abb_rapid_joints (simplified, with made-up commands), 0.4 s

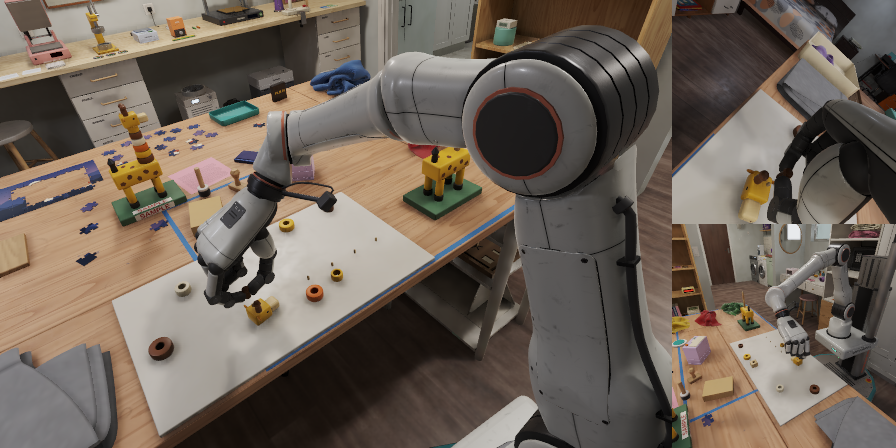R joints -9 16 101 21 81 -133, 536 224 61, 2 7 -100, -16 99 6, 0, tips 24 52 154, 26 79 157, 9 64 89, -14 61 80, -31 60 72. Torso joints 286. Base. Camera 36 286 586, 69 -36 -63, -50 -86 -7
MoveAbsJ [-8.7,16.0,101.1,21.1,81.2,-133.1], v10, fine, tool0;
g_MoveTo 0.0;
Set_thumb [24.3,51.5,154.1];
Set_index [26.5,78.7,156.7];
Set_middle [9.1,64.2,88.7];
Set_ring [-14.2,60.7,79.8];
Set_little [-31.4,59.8,72.0];
Set_torso [286.3];
Set_base [0.0,0.0,0.0];

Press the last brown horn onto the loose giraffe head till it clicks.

MoveAbsJ [-8.5,16.4,100.9,19.6,82.7,-133.5], v20, fine, tool0;
g_MoveTo 0.4;
Set_thumb [25.8,57.8,151.9];
Set_index [27.4,72.8,154.1];
Set_ring [-14.9,60.3,80.0];
Set_little [-30.9,59.8,71.9];
Set_base [0.1,0.0,0.0];
